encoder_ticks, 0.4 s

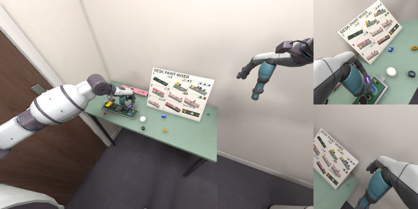R joints 78 67 -35 128 -116 92 -132, 616 -319 370, 0 0 -100, 100 0 0, 119, tips 21 -14 152, 30 130 154, 6 130 155. L joints 51 61 -35 117 61 -62 7, 643 275 112, 1 0 -100, -83 56 0, 13, tips 21 -34 153, 23 -80 155, 9 -55 79. Torso joints 483. Base. Head 9 48. Camera 192 12 646, 66 11 -74, 16 -99 0
2936,2811,1654,3501,730,3099,542,119,21,-14,152,30,130,154,6,130,155,2628,2741,1649,3379,2743,1348,2132,13,21,-34,153,23,-80,155,9,-55,79,483,0,0,2048,2151,2590

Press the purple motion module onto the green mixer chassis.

2937,2811,1653,3501,729,3100,541,119,21,-14,152,30,130,154,6,130,155,2569,2796,1703,3323,2667,1383,2276,0,22,-43,151,25,-72,153,9,-55,79,483,0,0,2048,2150,2591
